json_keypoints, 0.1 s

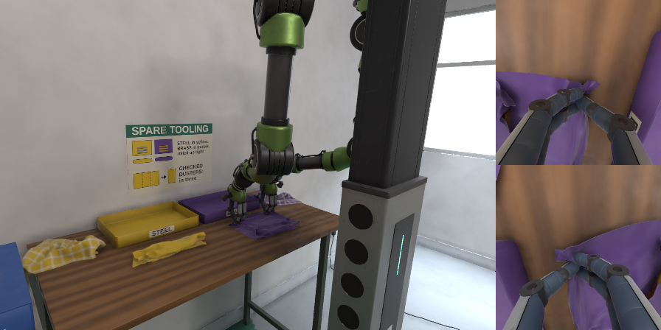R 449 -148 865, 0 0 -100, -100 0 0, 0, tips 0 -8 145, 12 3 147, -12 3 147. L 449 35 866, 0 0 -100, 100 0 0, 0, tips 0 6 145, 12 -2 147, -12 -4 147. Base. Camera -430 777 1344, 73 -66 -21, -66 -75 4
{"right": {"points": [449.6, -148.7, 985.2, 459.4, -148.5, 865.2, 439.4, -148.5, 865.2], "thumb": [0.0, -7.6, 145.3], "index": [11.5, 2.9, 146.5], "middle": [-11.5, 3.3, 146.9]}, "left": {"points": [449.5, 35.5, 985.5, 459.0, 35.2, 865.5, 439.0, 35.1, 865.5], "thumb": [0.0, 6.0, 145.4], "index": [11.5, -2.3, 147.1], "middle": [-11.5, -3.9, 147.0]}, "base": [0.0, 0.0, 0.000]}

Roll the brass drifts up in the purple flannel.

{"right": {"points": [452.5, -148.2, 998.6, 462.4, -147.9, 878.6, 442.4, -148.0, 878.6], "thumb": [0.0, 18.1, 129.8], "index": [11.5, -17.3, 135.0], "middle": [-11.5, -18.0, 135.3]}, "left": {"points": [451.0, 34.7, 997.9, 460.6, 34.3, 877.9, 440.6, 34.2, 878.0], "thumb": [0.0, -19.3, 129.4], "index": [11.5, 18.5, 135.2], "middle": [-11.5, 17.6, 135.4]}, "base": [0.0, -0.1, 0.000]}
